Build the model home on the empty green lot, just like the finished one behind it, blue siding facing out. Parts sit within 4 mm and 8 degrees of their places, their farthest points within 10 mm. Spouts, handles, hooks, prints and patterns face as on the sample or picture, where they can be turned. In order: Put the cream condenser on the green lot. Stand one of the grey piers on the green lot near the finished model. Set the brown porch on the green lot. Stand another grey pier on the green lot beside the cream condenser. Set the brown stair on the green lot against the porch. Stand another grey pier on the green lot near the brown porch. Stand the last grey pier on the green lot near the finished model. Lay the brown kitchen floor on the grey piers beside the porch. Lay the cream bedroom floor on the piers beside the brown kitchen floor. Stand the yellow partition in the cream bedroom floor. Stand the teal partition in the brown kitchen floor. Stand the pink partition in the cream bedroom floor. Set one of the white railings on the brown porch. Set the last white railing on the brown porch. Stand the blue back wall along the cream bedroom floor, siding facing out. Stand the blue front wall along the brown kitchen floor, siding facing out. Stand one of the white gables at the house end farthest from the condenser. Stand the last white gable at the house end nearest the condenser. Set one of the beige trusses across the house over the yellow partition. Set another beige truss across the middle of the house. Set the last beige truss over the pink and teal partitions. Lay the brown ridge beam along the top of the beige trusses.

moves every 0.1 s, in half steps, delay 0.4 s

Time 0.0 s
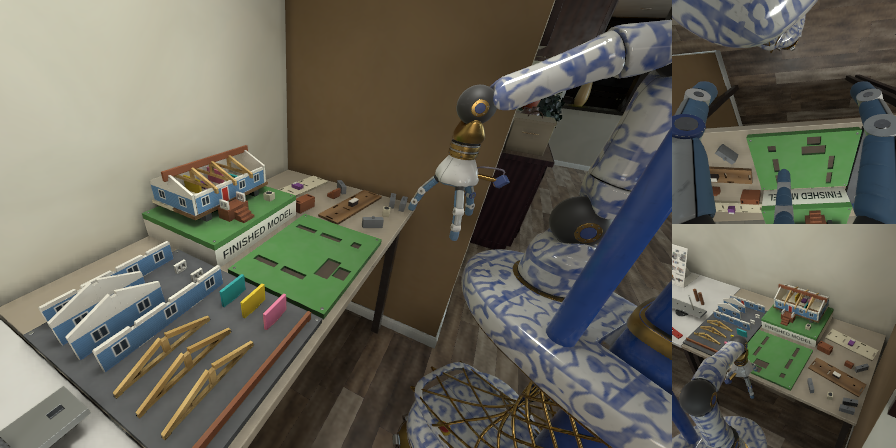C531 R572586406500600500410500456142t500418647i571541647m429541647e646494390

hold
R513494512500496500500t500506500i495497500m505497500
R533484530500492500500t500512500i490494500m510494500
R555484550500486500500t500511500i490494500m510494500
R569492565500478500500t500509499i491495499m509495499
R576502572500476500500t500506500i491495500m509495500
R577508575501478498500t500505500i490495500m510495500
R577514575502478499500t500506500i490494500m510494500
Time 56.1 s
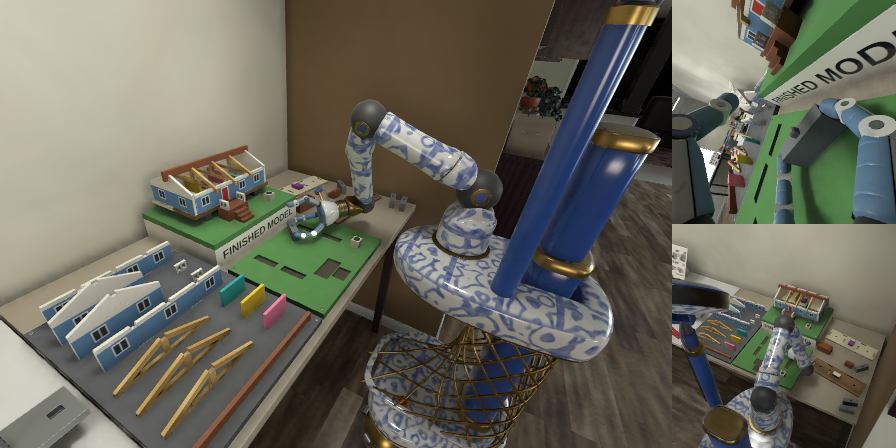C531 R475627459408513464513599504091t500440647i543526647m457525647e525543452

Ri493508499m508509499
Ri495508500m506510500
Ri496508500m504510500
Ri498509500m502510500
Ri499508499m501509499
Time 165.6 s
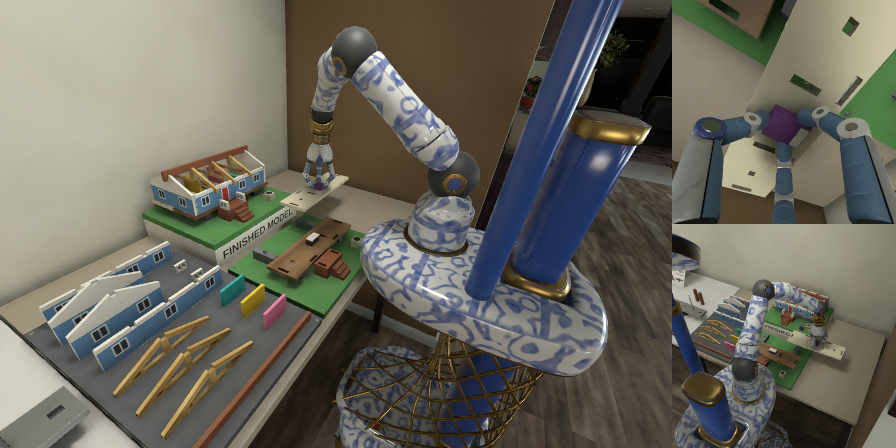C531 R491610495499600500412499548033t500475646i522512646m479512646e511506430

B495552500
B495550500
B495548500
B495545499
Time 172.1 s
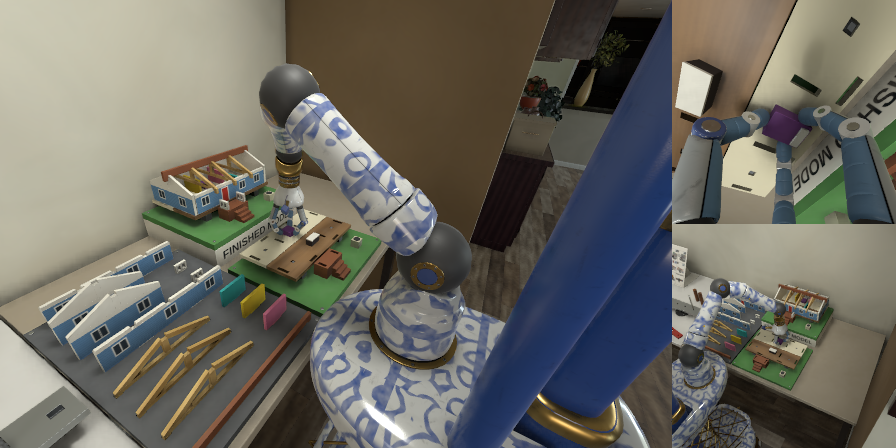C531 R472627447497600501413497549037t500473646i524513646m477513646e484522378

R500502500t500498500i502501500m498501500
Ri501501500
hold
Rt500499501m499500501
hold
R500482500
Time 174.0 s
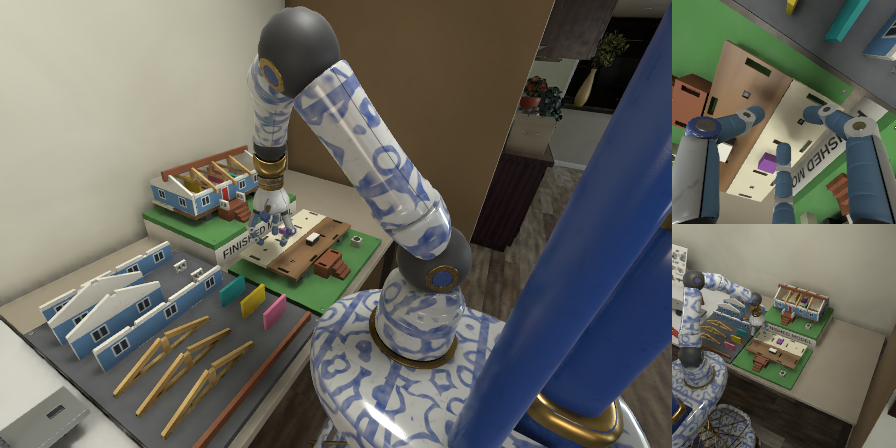C531 R466615413498600501413498549048t500468647i527516646m472516647e490506352

R484524415
R486528436
R492522461
hold
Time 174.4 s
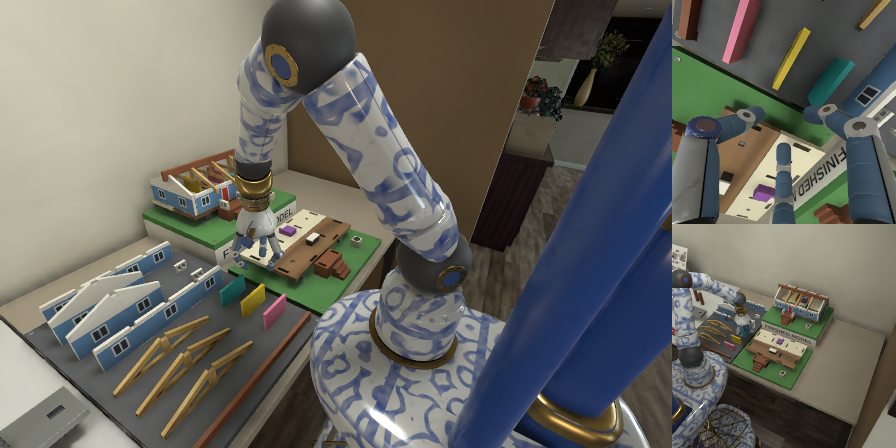C531 R461618391499600501413499549048t500468647i527516646m472516647e494503339

hold
R500500500
hold
R500506500t500506500i496498500m505497500
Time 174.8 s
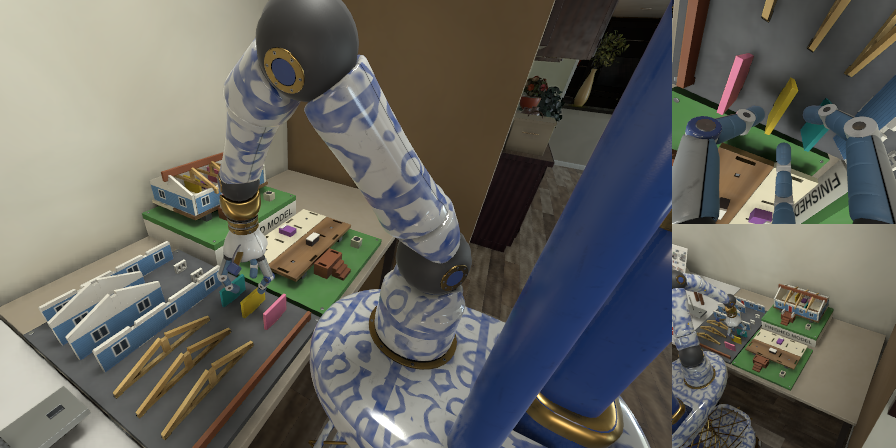C531 R459623379500600500413500549048t500468647i527516646m472516647e494503332

R502518501e487510501
R504528501498498499500t500506500i496498500m505497500e481514503
R502534501t500506500i496498500m505497500
R500530500499500502500t500506500i496498500m505497500
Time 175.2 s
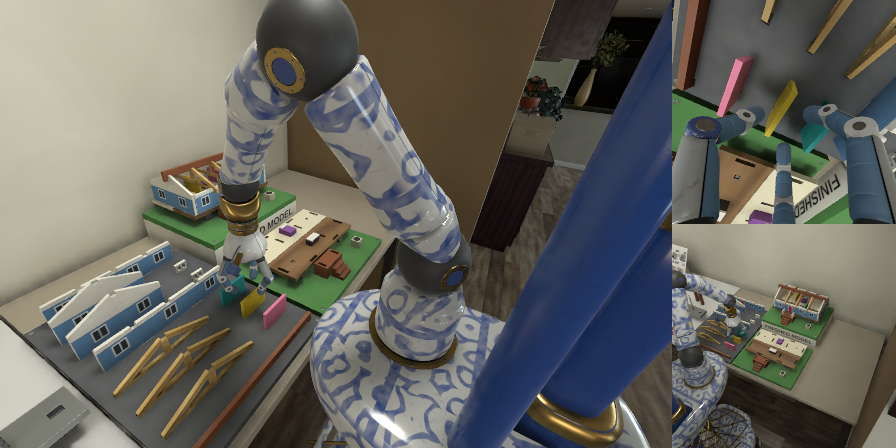C531 R459623379500600500413500549048t500468647i527516646m472516647e494503332

R500526500t500506500i496497500m505497500
R502516501t500506500i496497500m505497500
Rt500506500i496497500m505497500
Rt500506500i496498500m505497500
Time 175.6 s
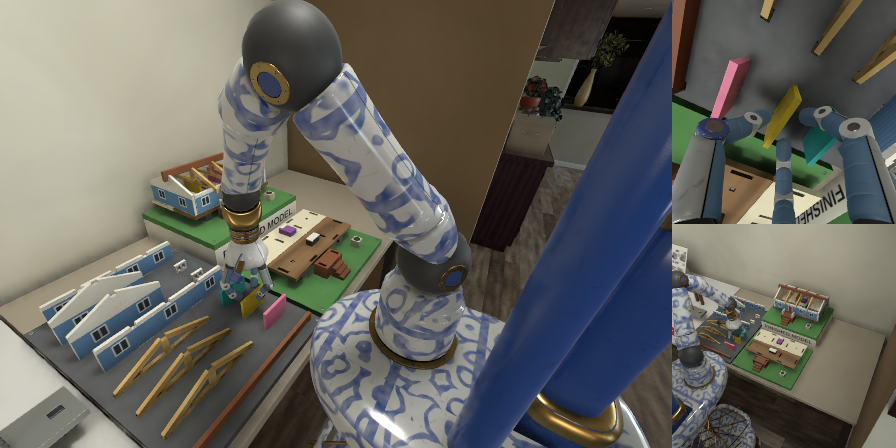C531 R459630379500600499412500548032t500478647i522513646m479512647e490507334

R500500500t500506500i496498500m506497500
Rt500506500i496498500m506497500
Rt500501499i496498500m502499499
Rt500500499i495497500
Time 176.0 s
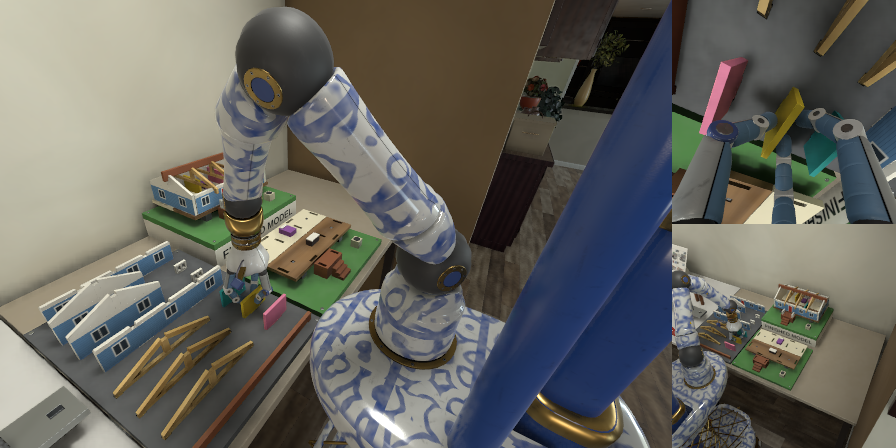C531 R460632379499600499412500548021t500484647i518510647m484509647e489508335

hold
Ri495496499
Ri494496499
hold
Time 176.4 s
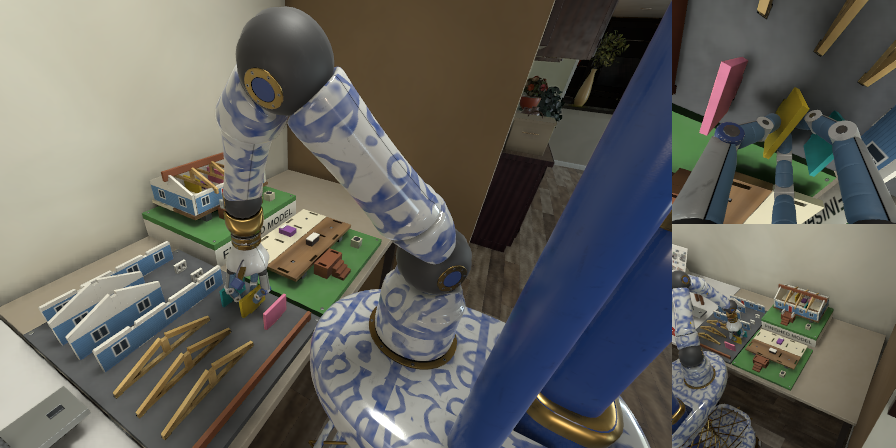C531 R460632379499600499412500548014t500487647i515509647m487508648e489508335

Rt500511495i487493492m513492493
Rt500521488i476486482m524486483
Rt500528481i469481472m531482474
Rt500527482i473482475m526483477
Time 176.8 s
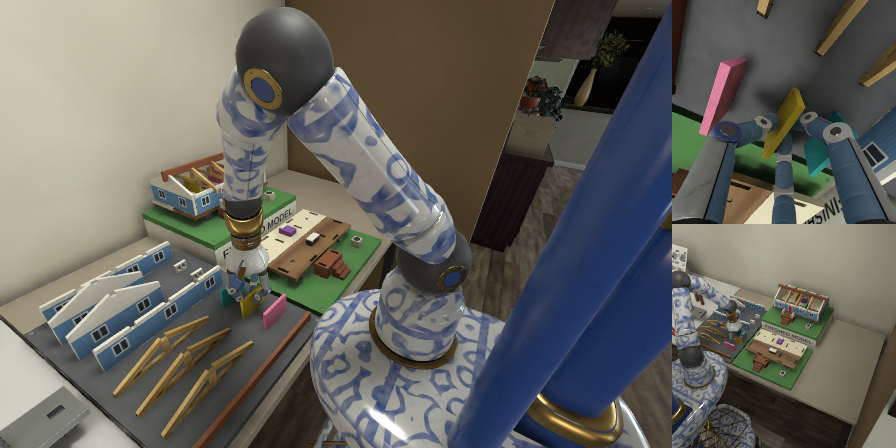C531 R459632379499600499412500548012t500486647i511507648m487508647e489508335

Ri475481477m525482479
Rm524482479
hold
hold
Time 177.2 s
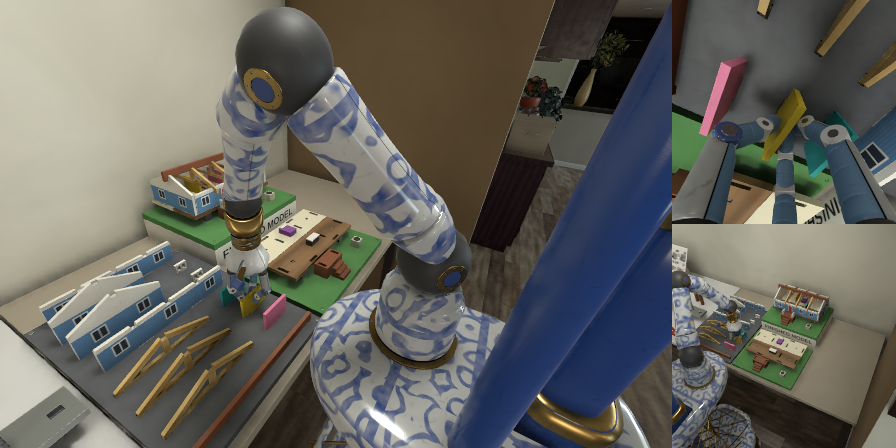C531 R460632379499600499412500548003t500489646i506506645m494506644e489508335

R500486500i476480477m523481479
R499472502500502500500
R501460511500508500500
R504454522500516500500
R505452543500534500500i477479477
R506458560500552500500e496502507
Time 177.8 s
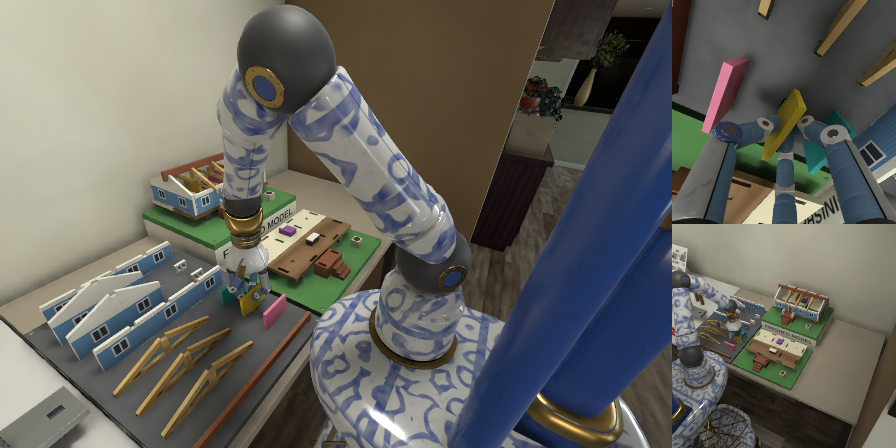C531 R460630379499600499412500548003t500489646i506506645m494506644e489507334

R510466571498562499500e482512512
R511474575498564501500i473482475m526483477e476518520
R511480582499564502500
R512484586500564500500
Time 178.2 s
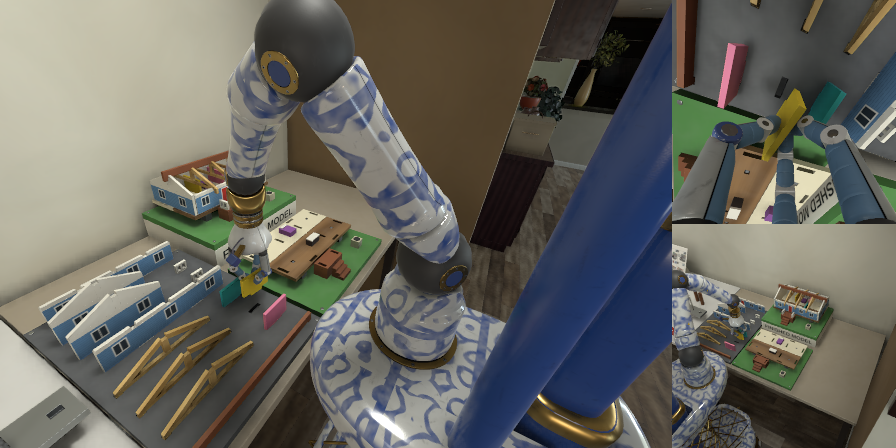C531 R460621386499600499423500563003t500489646i506506645m494506644e493504334

R513488589498564499500
R513492589498564501500
R512496586499564502500
R511500582500564500500e466542549
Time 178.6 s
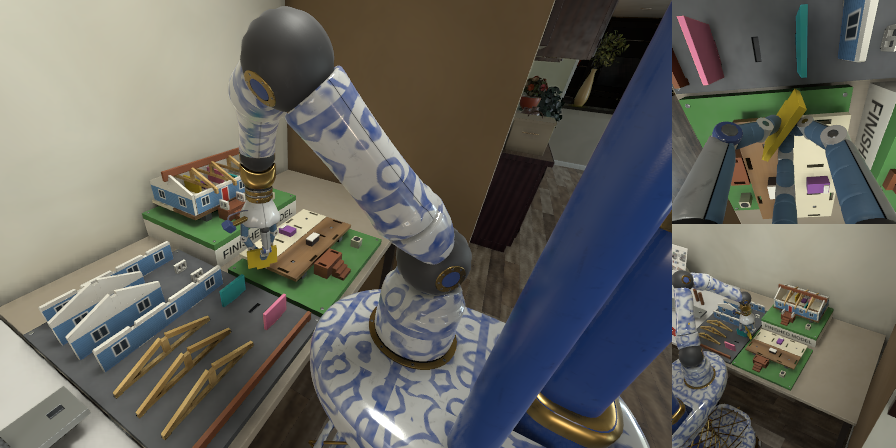C531 R463615402498600499460501592003t500489646i505506645m494506644e489507339

R511506575498562499500e468544549
R510510571498558501500e476542551
R508516560499546502500
R508522548500532500500
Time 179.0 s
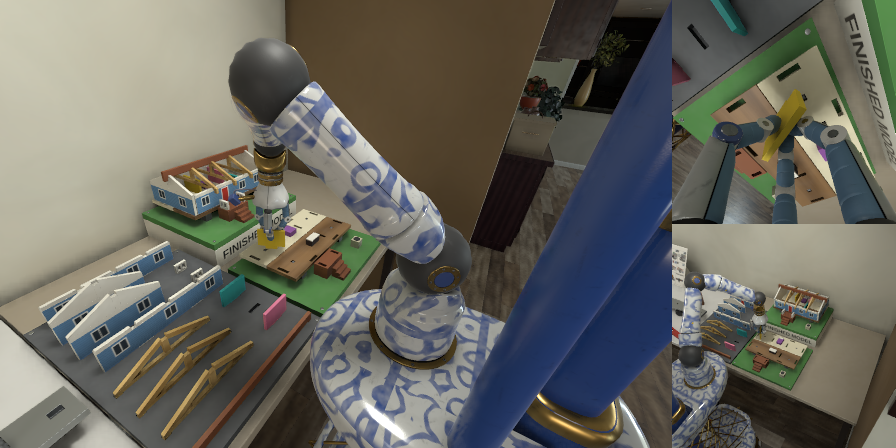C531 R465614421497600498507503600003t500489646i505506645m494506644e482514349

R505516526500516500500
R502506509
hold
hold
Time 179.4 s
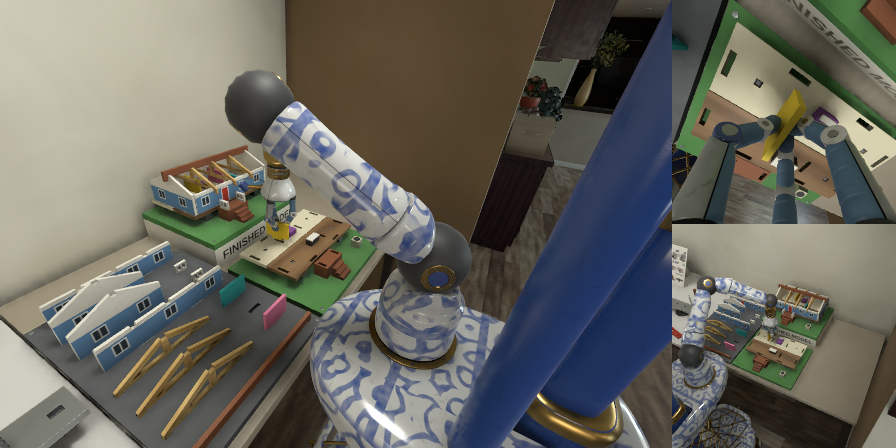C531 R467617435496600497544504590003t500489646i505506645m494506644e476523360

R500500500502500501500
R499500498504500499500
R499502496505498497500
R499504498505498497500
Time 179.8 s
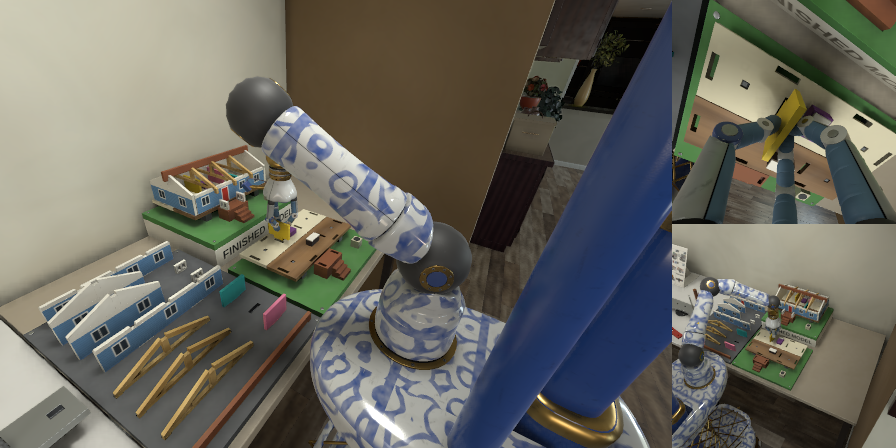C531 R467618437496600497548504588003t500489646i505506645m494506644e475526364

R500504500
R500504500
R500506500
R500508500
